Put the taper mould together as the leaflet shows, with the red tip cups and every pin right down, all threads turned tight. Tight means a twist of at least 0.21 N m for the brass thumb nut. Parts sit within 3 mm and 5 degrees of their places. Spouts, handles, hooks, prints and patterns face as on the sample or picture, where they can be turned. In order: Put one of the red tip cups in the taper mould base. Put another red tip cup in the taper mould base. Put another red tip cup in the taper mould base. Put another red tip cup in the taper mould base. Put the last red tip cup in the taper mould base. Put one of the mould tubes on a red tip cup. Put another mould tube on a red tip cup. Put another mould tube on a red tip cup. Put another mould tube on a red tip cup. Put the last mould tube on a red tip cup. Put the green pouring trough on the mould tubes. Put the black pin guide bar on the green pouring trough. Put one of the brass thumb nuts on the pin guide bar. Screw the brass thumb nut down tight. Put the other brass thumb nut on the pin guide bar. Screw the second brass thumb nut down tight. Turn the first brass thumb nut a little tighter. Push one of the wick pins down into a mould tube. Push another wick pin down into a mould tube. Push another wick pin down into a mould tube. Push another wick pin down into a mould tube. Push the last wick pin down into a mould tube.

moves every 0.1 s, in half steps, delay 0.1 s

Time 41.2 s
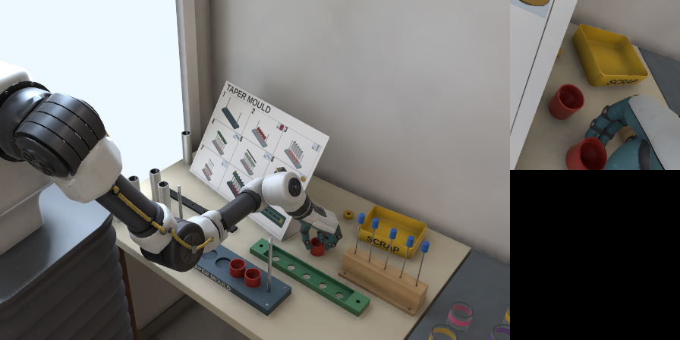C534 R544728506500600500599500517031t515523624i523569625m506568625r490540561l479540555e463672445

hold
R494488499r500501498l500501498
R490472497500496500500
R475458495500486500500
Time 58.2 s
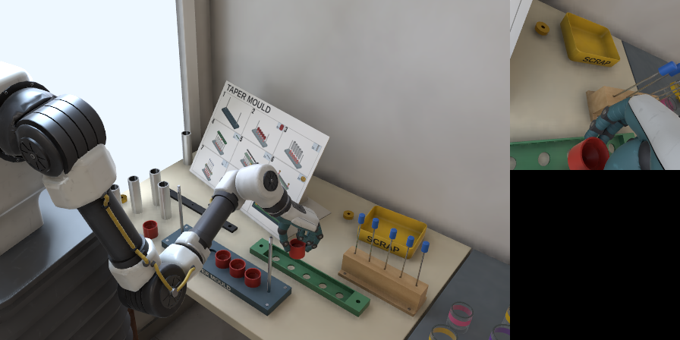C534 R528712488499600492597503524030t515523624i523568626m506568625r490543556l478542551e456679424

B495503546
B493503557
B492503566
B492503573
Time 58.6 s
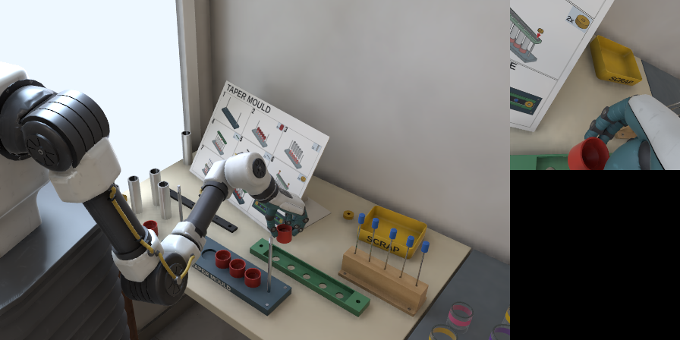C534 R518712505500600492593503538030t515523624i523568626m506568625r490543556l478542551e456679433

B492504578
B491504580
B491504580
Rt499511498 B491503578
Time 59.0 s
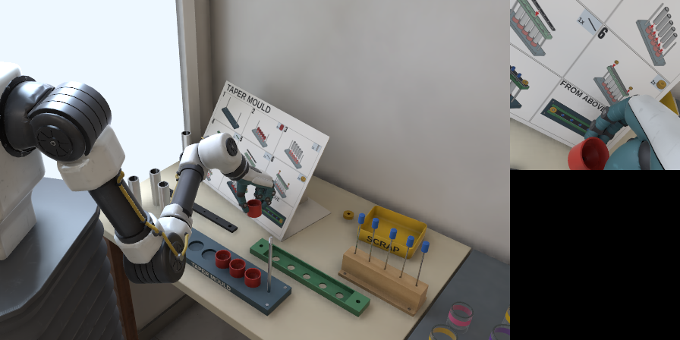C534 R498712530502600492582503557030t515523624i523568626m506568625r490543556l478542551e453679446

B492503573
B492503567
B493503558
B495503547
